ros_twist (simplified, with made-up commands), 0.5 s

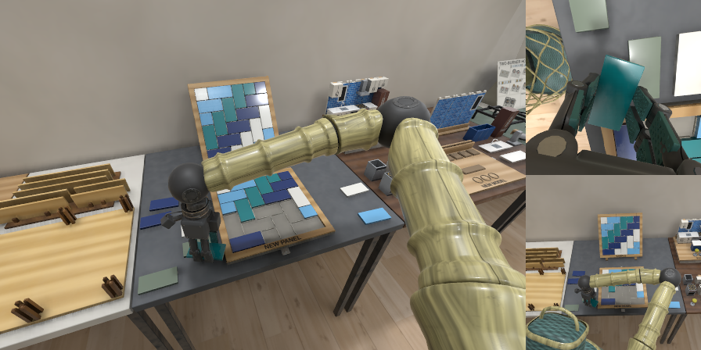R 536 55 65, 0 0 -100, 96 -30 0, 47. Base. Camera 134 -18 623, 76 -16 -63, -21 -98 0

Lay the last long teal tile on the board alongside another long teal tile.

twist: {linear: {x: 0.069, y: -0.055, z: 0.000}, angular: {x: 0.00, y: 0.01, z: -0.72}}
gripper: {position: 0.038}
cmd_vel: {linear: {x: 0.000, y: 0.000}, angular: {z: 0.000}}
